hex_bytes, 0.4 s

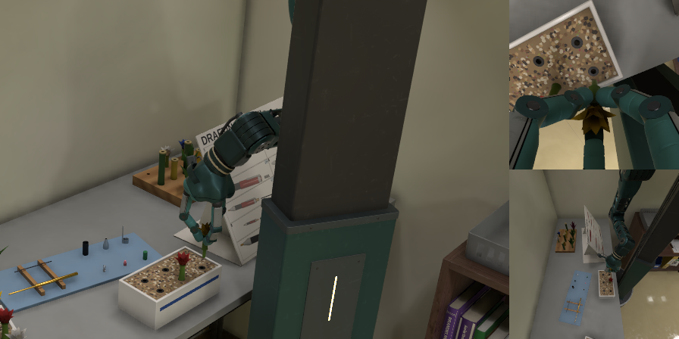R -14 847 1445, 0 100 0, 100 0 -7, 5, tips 0 -10 152, 10 5 152, -9 5 153. Base. Camera 988, 4 43 90, 100 -10 0

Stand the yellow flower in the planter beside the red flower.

7FF7ED8A0800800800FFF800800800800800800800800800800800800
